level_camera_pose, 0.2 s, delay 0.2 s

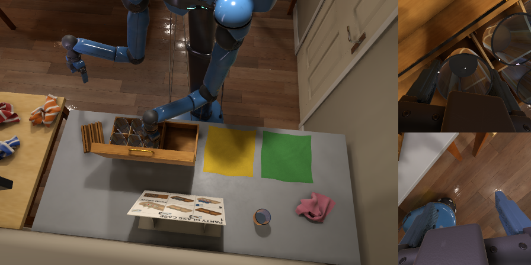R -675 1253 879, -16 97 -18, -76 0 66, 93. L -260 1323 508, -16 98 -14, -65 0 76, 76. Base. Camera 2255, 0 92 39, 100 0 0
R331813470484597482424500566093 L435831377484598486435500576076 B500500500

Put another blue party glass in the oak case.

L435833377484598486435500576066
